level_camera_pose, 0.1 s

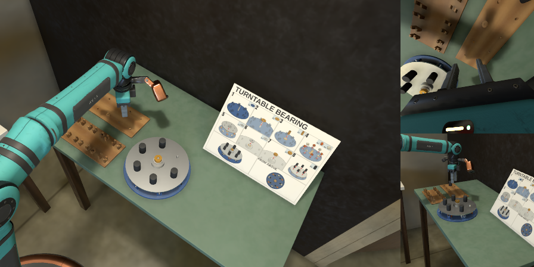R -163 920 750, 0 100 -1, -20 1 98, 41. Camera 1847, 11 81 58, 99 -14 0
R459730438500600499480501598041

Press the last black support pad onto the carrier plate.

R447731451500600500480500598041
